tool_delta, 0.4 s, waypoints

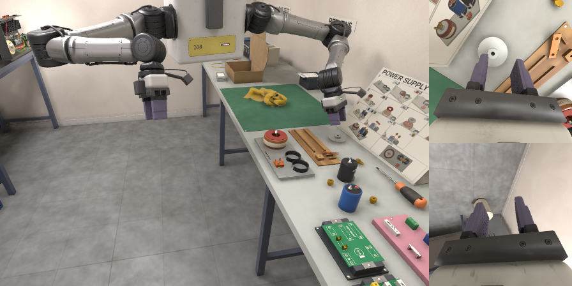R -161 319 672, 7 91 -40, 56 -37 -74, 46. L 498 488 978, 28 92 -29, -73 0 -69, 40. Base. Camera 1429, 0 52 85, 100 0 0

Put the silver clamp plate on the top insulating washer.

R499500500500500500500 L494486552502500496500 B500500500
